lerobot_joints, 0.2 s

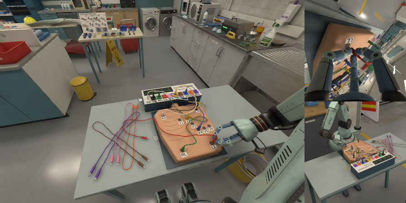R joints 57 15 122 36 85 -162, 219 -145 100, 9 76 -64, 10 63 77, 10, tips 0 -18 147, 11 2 145, -11 1 146. Torso joints 186. Base. Head -13 46. Camera 56 192 587, 68 -16 -72, -22 -97 0
{"j1.pos": 57.4, "j2.pos": 15.3, "j3.pos": 121.9, "j4.pos": 36.2, "j5.pos": 84.7, "j6.pos": -161.9, "grip.pos": 7, "thumb_x.pos": 0.0, "thumb_y.pos": -18.0, "thumb_z.pos": 146.9, "index_x.pos": 10.6, "index_y.pos": 1.7, "index_z.pos": 145.5, "middle_x.pos": -10.7, "middle_y.pos": 1.0, "middle_z.pos": 145.6, "t1.pos": 185.8, "forward.pos": 0.0, "left.pos": 0.0, "turn_left.pos": 0.0, "pan.pos": -12.9, "tilt.pos": 45.8}

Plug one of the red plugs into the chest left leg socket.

{"j1.pos": 57.0, "j2.pos": 15.5, "j3.pos": 122.2, "j4.pos": 36.5, "j5.pos": 84.1, "j6.pos": -162.0, "grip.pos": 0, "thumb_x.pos": 0.0, "thumb_y.pos": -18.1, "thumb_z.pos": 146.9, "index_x.pos": -4.2, "index_y.pos": -0.3, "index_z.pos": 138.0, "middle_x.pos": 4.5, "middle_y.pos": 0.5, "middle_z.pos": 138.4, "t1.pos": 185.8, "forward.pos": -0.1, "left.pos": 0.0, "turn_left.pos": 0.0, "pan.pos": -12.8, "tilt.pos": 45.8}
